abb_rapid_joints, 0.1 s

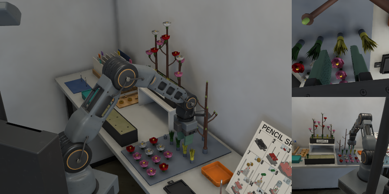R joints 34 35 96 0 49 2, 464 -272 898, 0 0 -100, -59 -81 0, 36. Torso joints 477. Camera -777 -683 1816, 79 37 -48, 41 -91 -3
MoveAbsJ [33.9,34.8,95.8,-0.1,49.4,2.5], vmax, fine, tool0;
g_MoveTo 36.2;
Set_torso [477.2];

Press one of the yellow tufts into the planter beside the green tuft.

MoveAbsJ [33.9,36.2,95.9,-0.2,47.9,2.5], vmax, fine, tool0;
